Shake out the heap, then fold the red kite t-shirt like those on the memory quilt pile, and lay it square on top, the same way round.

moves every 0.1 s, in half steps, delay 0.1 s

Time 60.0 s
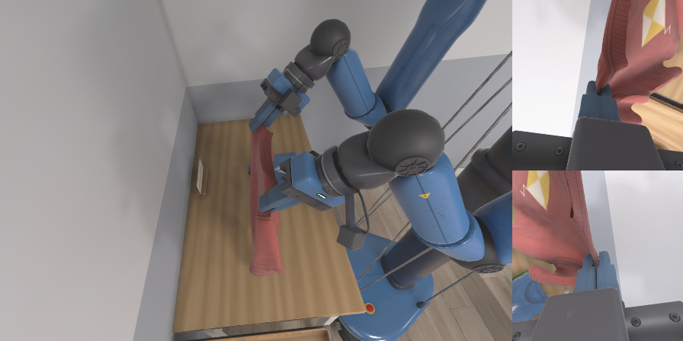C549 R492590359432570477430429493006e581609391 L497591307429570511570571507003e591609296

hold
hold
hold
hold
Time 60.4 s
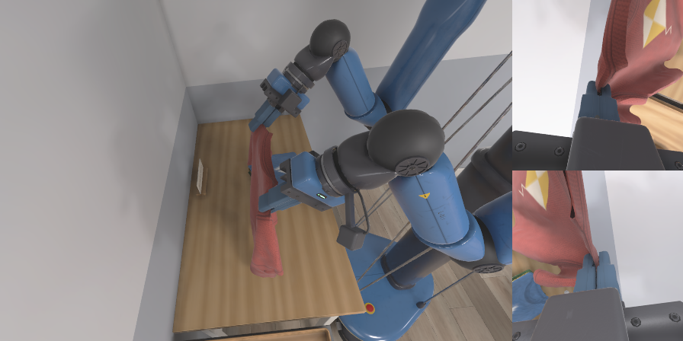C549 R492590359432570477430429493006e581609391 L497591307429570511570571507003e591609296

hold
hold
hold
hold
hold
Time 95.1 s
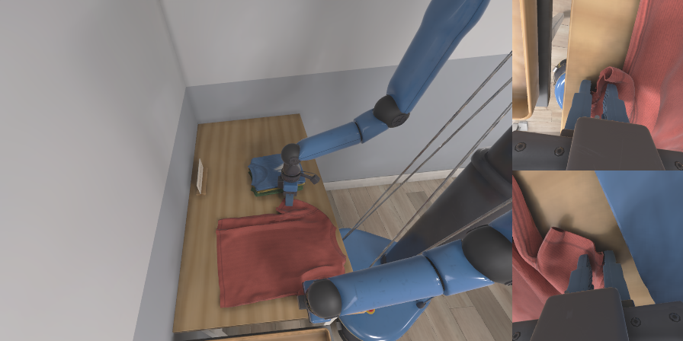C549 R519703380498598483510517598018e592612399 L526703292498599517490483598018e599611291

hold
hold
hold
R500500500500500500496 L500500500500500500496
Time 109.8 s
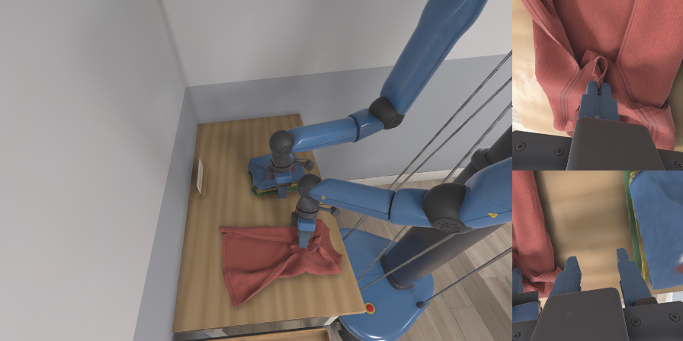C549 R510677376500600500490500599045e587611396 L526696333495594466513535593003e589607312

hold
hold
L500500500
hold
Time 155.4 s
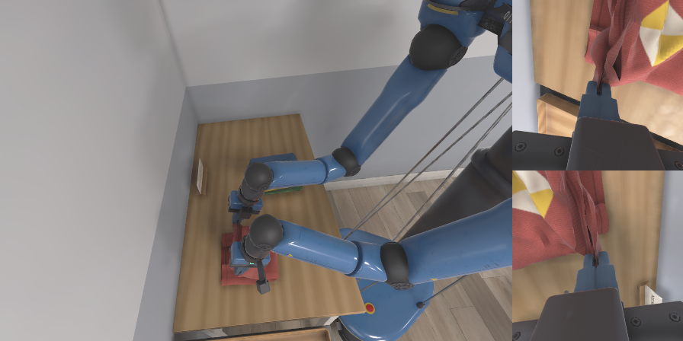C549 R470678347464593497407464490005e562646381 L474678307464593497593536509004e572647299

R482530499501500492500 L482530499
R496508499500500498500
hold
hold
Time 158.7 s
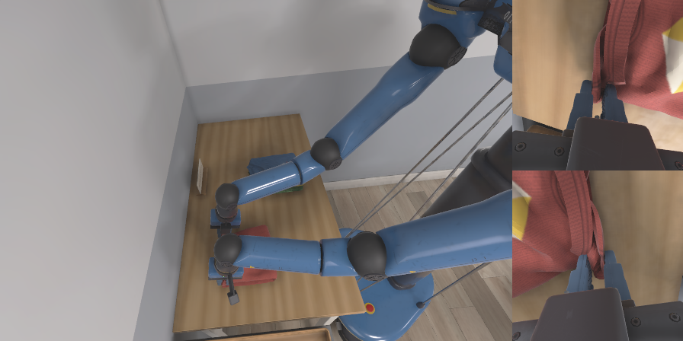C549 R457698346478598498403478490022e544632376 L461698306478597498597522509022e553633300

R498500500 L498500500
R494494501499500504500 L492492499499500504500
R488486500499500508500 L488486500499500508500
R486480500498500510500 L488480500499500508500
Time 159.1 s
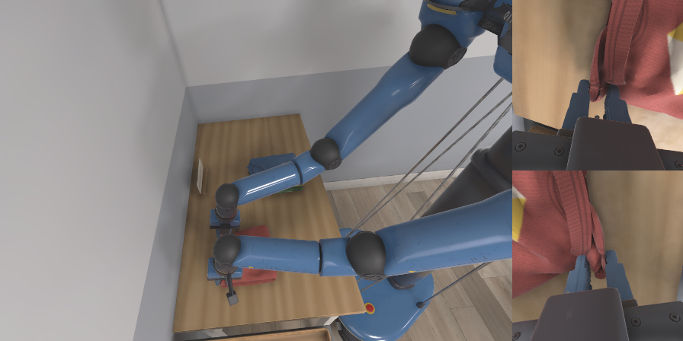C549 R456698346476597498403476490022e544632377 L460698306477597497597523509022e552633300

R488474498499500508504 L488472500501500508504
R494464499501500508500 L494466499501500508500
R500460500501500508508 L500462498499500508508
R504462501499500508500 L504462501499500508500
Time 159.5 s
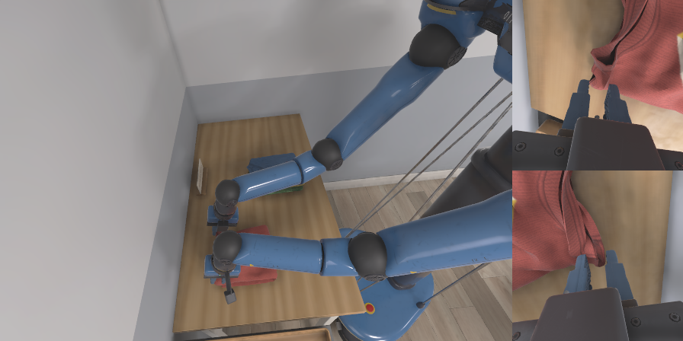C549 R454692346470595497405470491026e546633377 L457692306471596497595529509022e554634300

R506468501497502506500 L506466501501498506510
R506480499494514499500 L508482501506486501500
R506494499491528494503 L506492501511472498511
R506498501489532492500 L506498501513468494500
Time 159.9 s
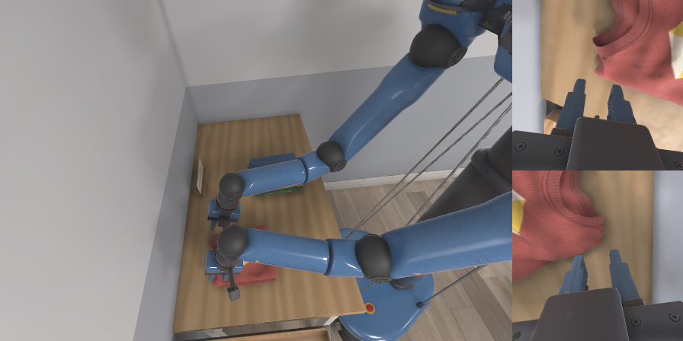C549 R455685346467594496406467496030e548636378 L458685306467594497593533513032e557637300

R508498501487532492500 L508498499515468495500
R508498501487532494500 L508498499515468495500
R510498502487532494503 L510498500513468494500
R510498504487534492500 L510496500513468494500
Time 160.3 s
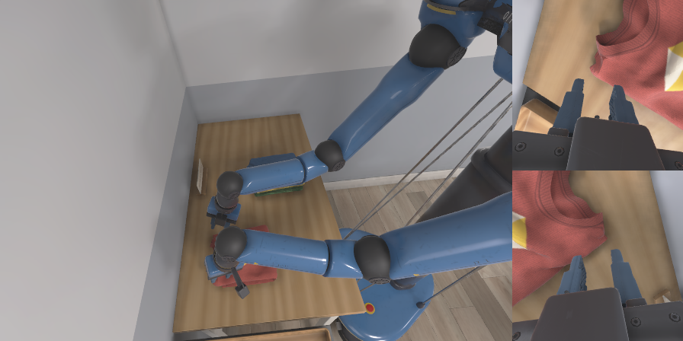C549 R456685346471596495406473522033e547636378 L460685306471596500588527539034e556636299

R508498503487534492500 L508498499515466495504
R508498503487532492500 L508500499515466496500
R510498502487532492503 L509500497513468494506
R510500502487532492500 L511498498513468494500
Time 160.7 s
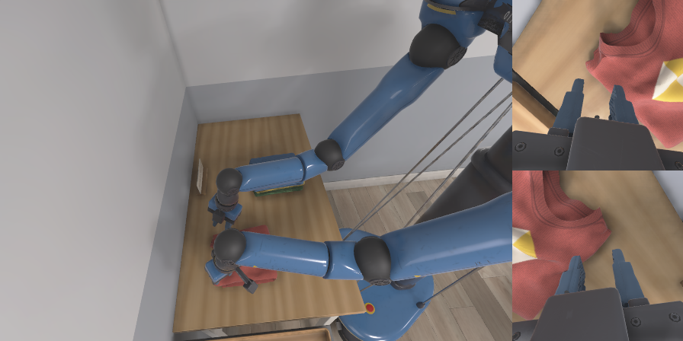C549 R458685347475597492414482547036e547636379 L462685306474597503576518563034e556636298

R510500504487532492500 L511496498515468496507
R511498506487532494500 L511498498515468495500
R509498506487532494503 L511500498513468494500
R510498504487532492500 L511500498513468494500
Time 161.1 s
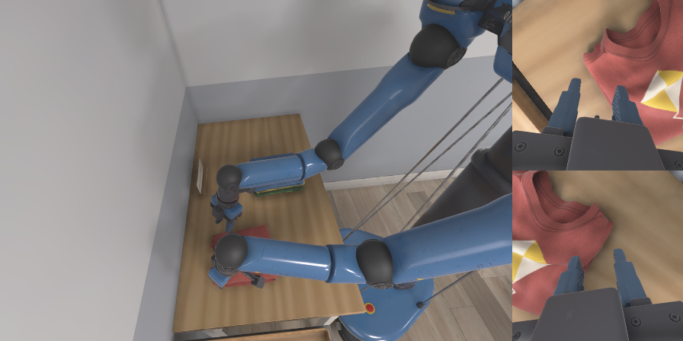C549 R460685347478597489428492569039e548637381 L464685306477597508558507581041e557637297

R510498504487532492500 L511500498515468495503
R510498504485532491500 L511498496515468495500
R509500506487532494503 L511498496513468494500
R511500506487532494500 L511498496513468496500
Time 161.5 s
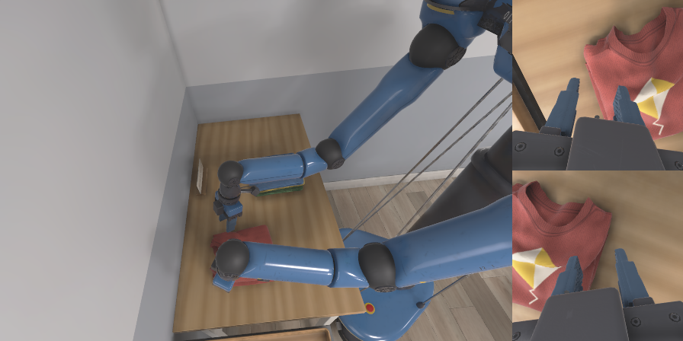C549 R462684348481597484447504585042e549638382 L466685305479597513536496593044e558638295

R511498506487532492500 L511498496515468496503
R511498506487532492500 L513500496515468495500
R511500506487532492503 L513500496515468495500
R511500508487532492500 L511500496513468494500
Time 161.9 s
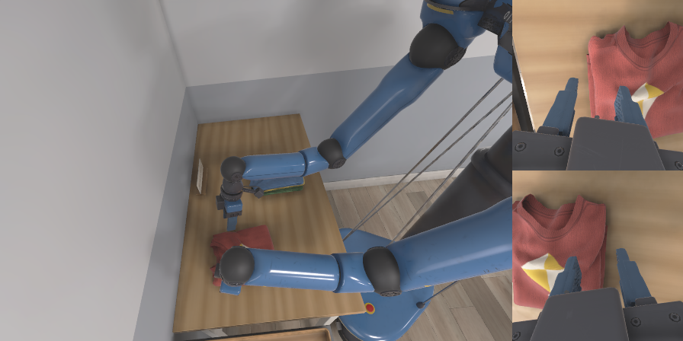C549 R464684350482596479470515594045e551640385 L469684304478596518512484598047e560640293

R509498508487530494500 L511498496513470496500
R507500505492518497500 L507498497509482497500
L502498498502494498500
L500498500
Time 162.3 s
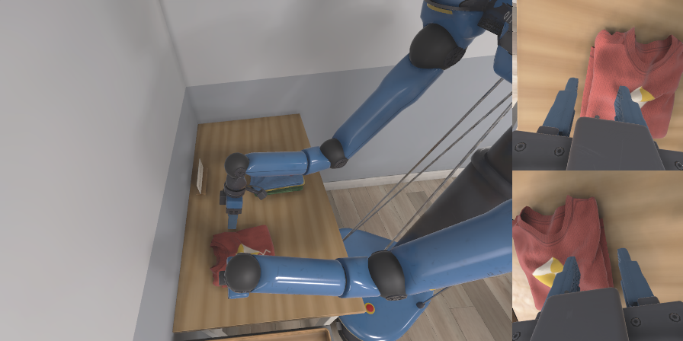C549 R466684351481595475490524597048e553642387 L471684303477595522491476597047e563642292

R500500500500500500500
R496502497 L498502502
R485514491497496495500 L485516504504504499500
R474528485493492491500 L473530505507508495500
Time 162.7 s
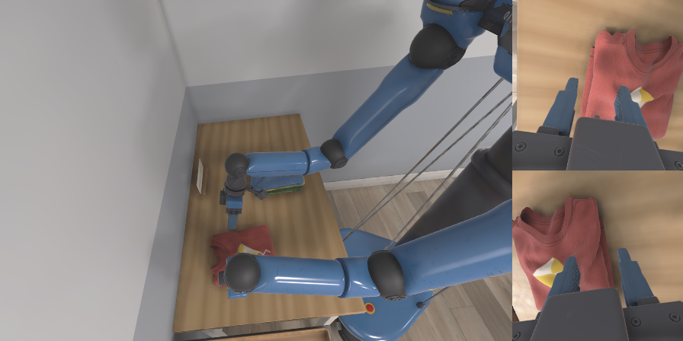C549 R466685351481595475491524597048e553642387 L470684303477595522491476597047e563642292

R474534485492492490500 L473536505509508493500
R480534486493492493500 L479534506509506493500
R490532490497496495500 L489534506505504497500
R495530491 L495530505
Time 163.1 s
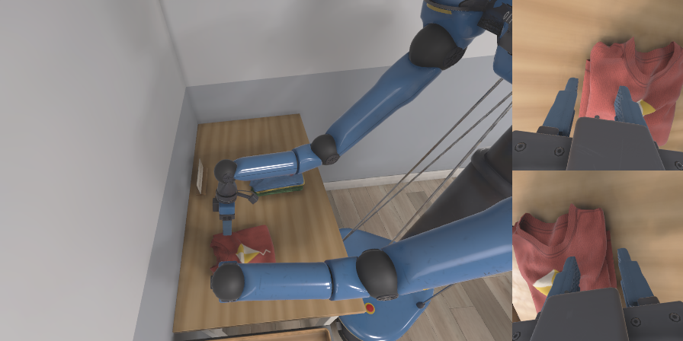C549 R461692348489594469487530595048e545635385 L465692305483594529495470595047e555635291

R499526494 L499526506
R501524496 L499522504
R500520498 L500520502
R498514500 L498516500
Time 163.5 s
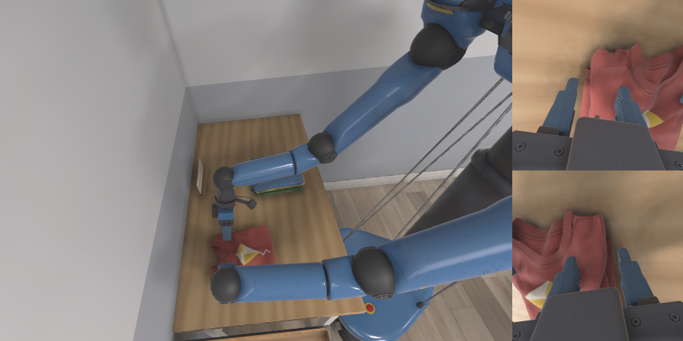C549 R460698346490594468487530594048e543633385 L464698306484594529496469595047e553634291

R498508500 L500510500
R500506500 L500504500
R502502500 L502502500
hold
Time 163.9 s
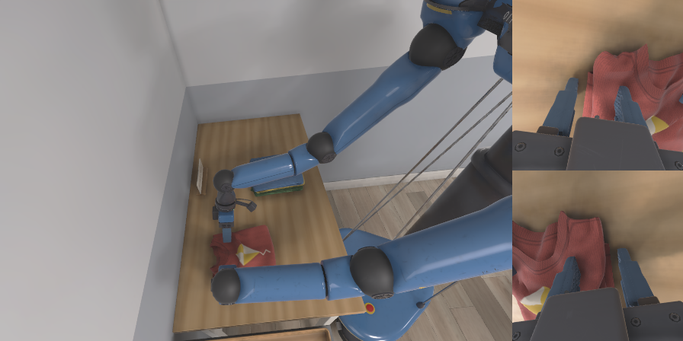C549 R460701346490594468487530594048e542633384 L464701306484594529496470595047e553633291

hold
hold
L500500500
hold
R502498500
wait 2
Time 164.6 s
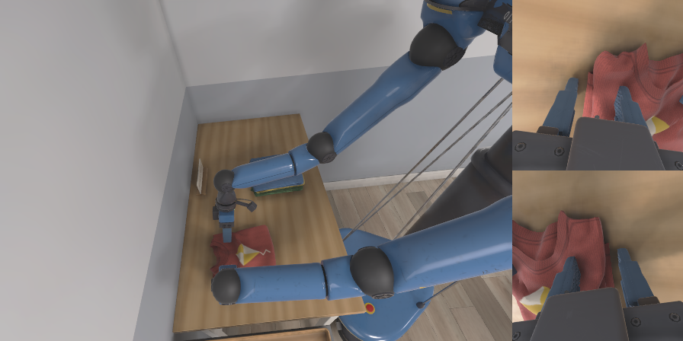C549 R460701346490594468487530594048e543633384 L464701306483594529496470595047e553633291

hold
R500502498500500500492 L500500502500500500494
R500502498500500500486 L500502502500500500488
R501502496 L499502504
R501502496498500500482 L501502504500500500488
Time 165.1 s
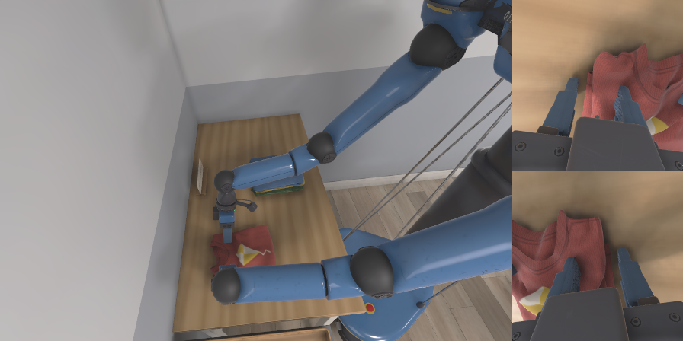C549 R460701346490594468487530594048e542633384 L464701306483594529495470595041e553633291

R501504496 L499500504
R500502498500500500488 L500502502500500500496
R501500496 L500502502
R501502496500500500494 L502500502500500500494
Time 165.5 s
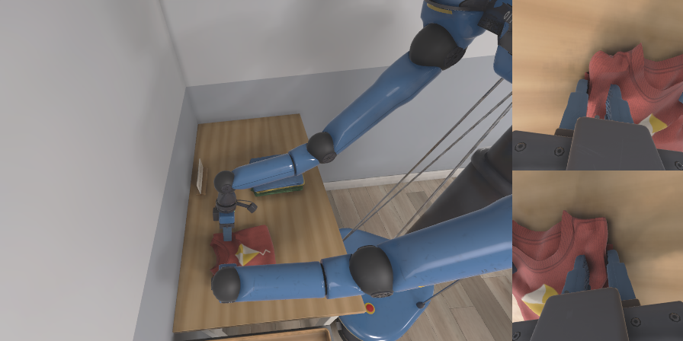C549 R460701345490594468487531594025e542633384 L464702307483594529495470595025e552633292

L501500504
R500502498500500500493 L499502504500500500492
hold
R500502498502500500495 L500500502500500500496
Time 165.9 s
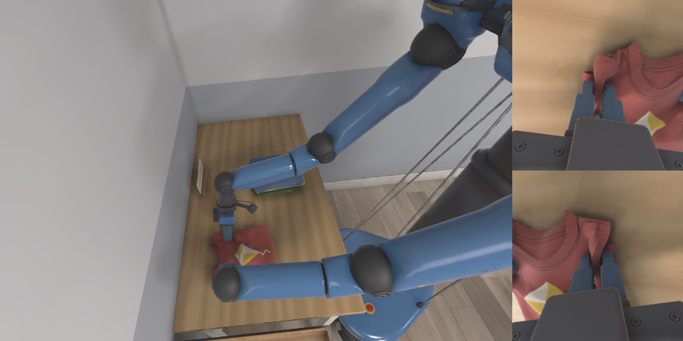C549 R460702345490594468487531594012e542632384 L464702308483594529495469595012e552633292

R500502498
R500502498 L500504502
R500502498
R500504498 L500502502
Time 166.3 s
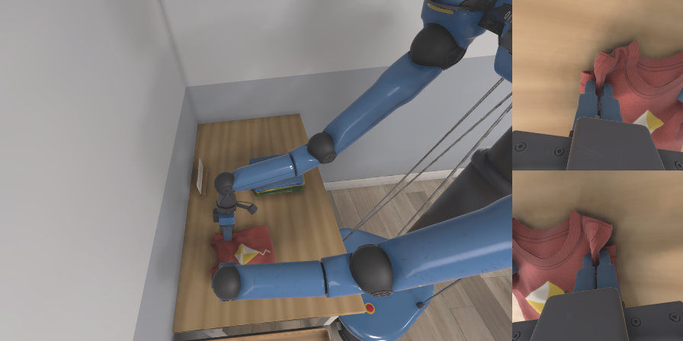C549 R460701344490594468487530594006e542632383 L464702308483594530495469595007e552633292

R500504498
hold
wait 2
R500498500500500500518 L500498500500500500517
R500494500500500500540 L500494500500500500540
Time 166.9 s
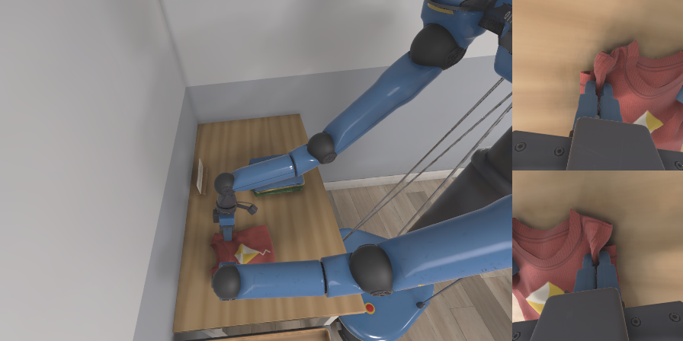C549 R460701344490594468487530594006e542632383 L464701308483594530495469595007e552633292

R500492500500500500540 L500494498500500500540
R500492502500500500540 L500494498500500498540
R501494504502500498540 L501494494497500495530
R501496508505500497500 L501494492495500495500
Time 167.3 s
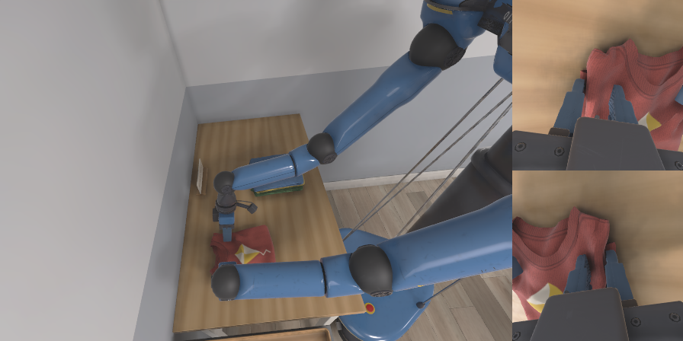C549 R460700344490594469487530594029e542633383 L464700308484594529495470595040e552633292

R500496510505500495500 L502496490495498495500
R500496510507500495500 L502498488495498493500
R500498510507500495500 L502498490493500493500
R501498506505500495500 L501498492495500493500
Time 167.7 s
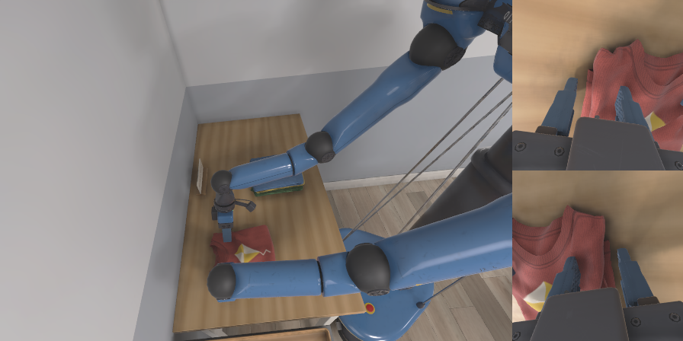C549 R460699346494596473488526596047e541631383 L464700306489596525493474596048e550631292

R499500504503500496500 L501500496497500495500
R500504502502500498500 L500502498
R500506500 L500506500
R502508500 L500508500
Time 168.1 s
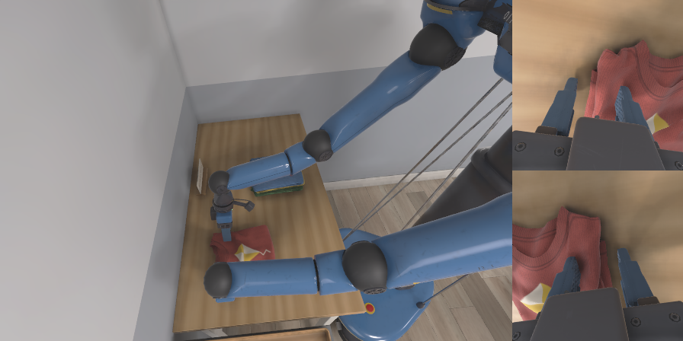C549 R460700347496597475489524596047e539629383 L464700305491597523492476597048e548629292

R500510500 L500510500
R500512500 L502510500
L500506500
L500506500
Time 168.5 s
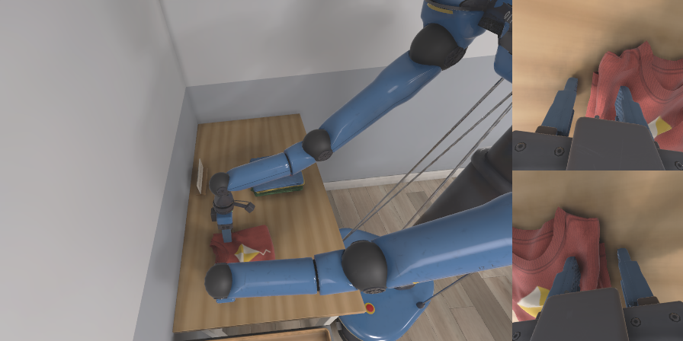C549 R460702347496597475489524596047e538628382 L464702305491597523492476597048e548628292

hold
hold
R502506498498500500496 L502506502502500500496
R503508496498500500491 L501506504502500500491
R501508494 L501508506504500501500
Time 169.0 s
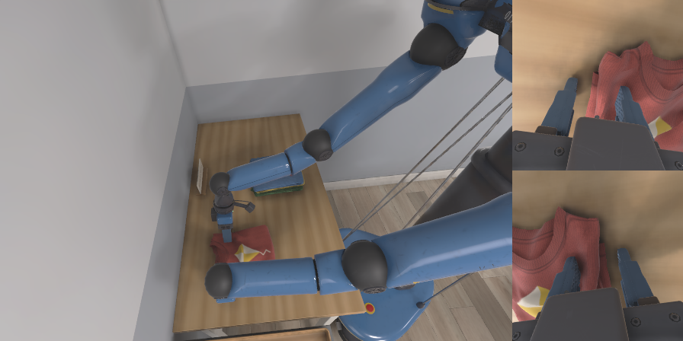C549 R460702347495597475488525596048e538628382 L464702305491597523492476597048e547628292

R501508492498502498492 L501508508504500501486
R501508492 L499508508
R501508492498500500495 L499508508504500501495
R502508490496500499500 L498508510506500501500
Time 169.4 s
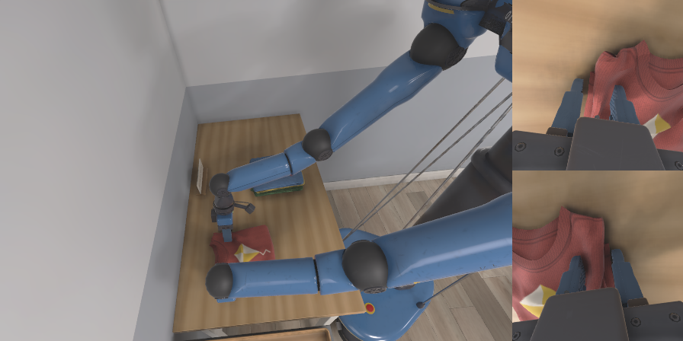C549 R461702346496597474489525596030e538627382 L464702306491597524493475597030e548628292

R501508494494500499495 L499506508506500499495
R501508494494500499500 L498508510506500499500
R501508496494500499495 L499508508506500501494
R501508494 L499508508506500501500
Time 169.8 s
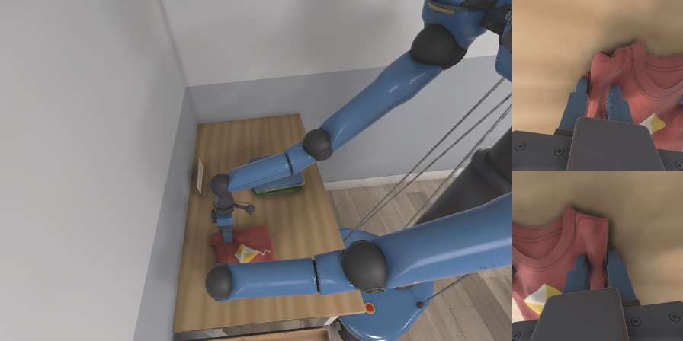C549 R461702345496596471489529595021e538627382 L464702307491596528493472596020e547627292

R501508496496500499500 L499506506506500501500
hold
hold
hold
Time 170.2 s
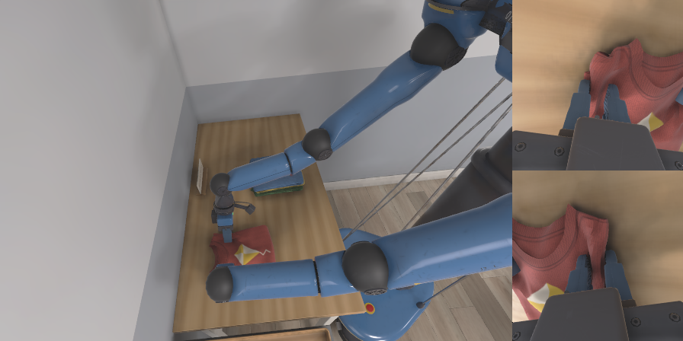C549 R461702344496595468489531594020e538627383 L464702307490595530493469595020e547627292

R500510498498498500496 L499508506504500501496
R501510496494498499490 L498508510508500499490
R501510494494498499490 L498510512510500500490
R499512492494498497490 L496510510508500501490
R499512492494500497500 L497510506506500501496
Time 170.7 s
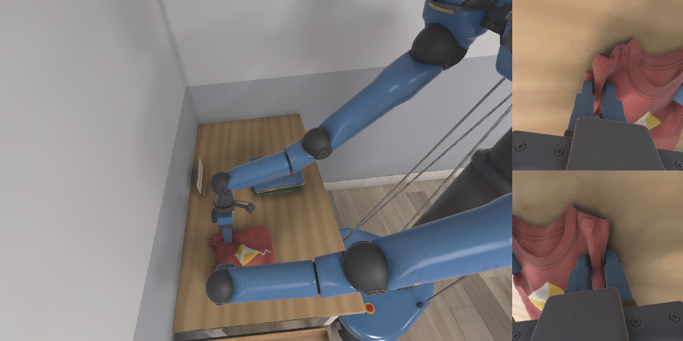C549 R461702344497594466488534593020e537627383 L464702309490594534493466594012e546627291

R501512496496500499494 L500510502504500501494
R502512498498500500494 L500510502504500501494
R500512498498500500494
L499512504
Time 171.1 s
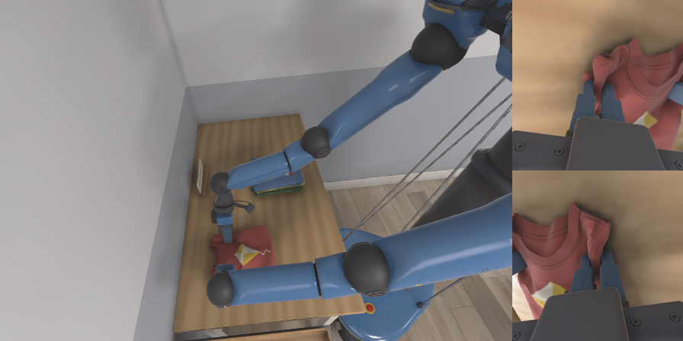C549 R461702343497593462488537592008e536626383 L464702309489592537493462592012e547627291

hold
hold
R500512500502500498500
L500512500500500498490
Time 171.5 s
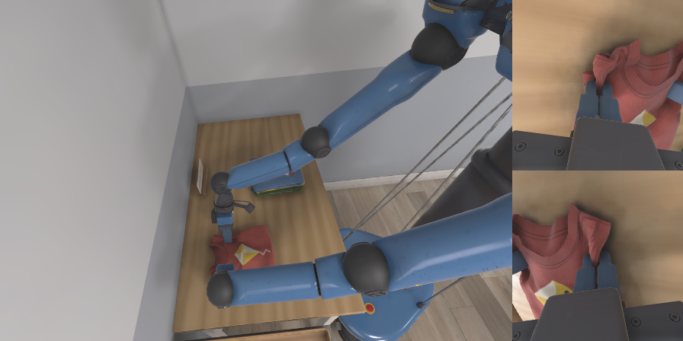C549 R461702342497592461488538592007e536626384 L464702310489592537494462592006e547627291

hold
hold
hold
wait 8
R502506500500500502500 L500506500498500502500
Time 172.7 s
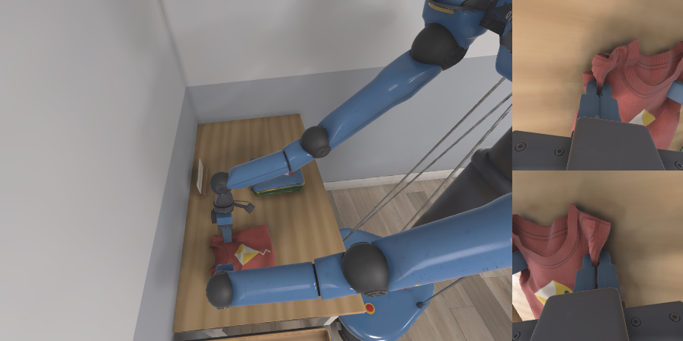C549 R461702343498592462488538592007e536626383 L464702310490592538493461592005e546626290

R502500500 L500500498497500504500
R502496500501500504500 L500494498499500504500
R502492500501500504500 L500490498499500504500
R502486500499500504500 L502486498499500504500
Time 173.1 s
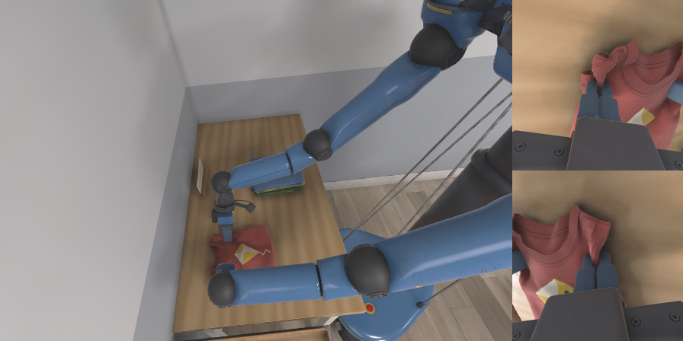C549 R461701343495592462487537592006e539629384 L464701310487592537494462592005e549630291

R502484500499500506500 L502484498499500506500
R502484500499500506490 L502484498499500506500
R502486500499500504500 L502486500499500504500
hold
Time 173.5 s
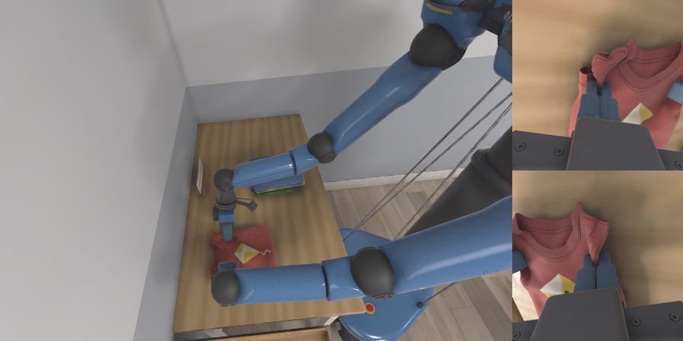C549 R461698343492592461486537592006e543633385 L464698309484592537496462592004e553633291

L500498500
hold
hold
hold
hold
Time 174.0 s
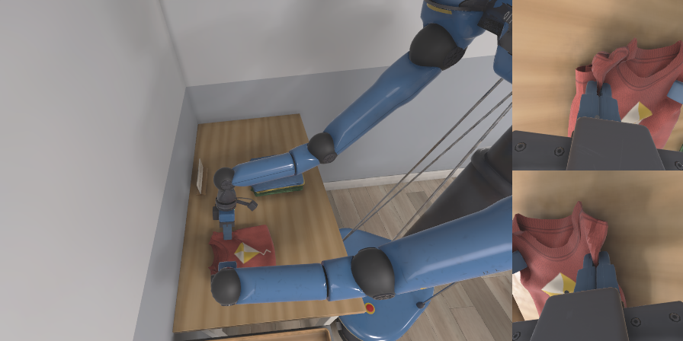C549 R461697343492592461486537592005e543634385 L464697309484592537496462593004e553634291

L500496498494500499527
L500492498490498496540
L500492498489498494540
L500494498487500494540
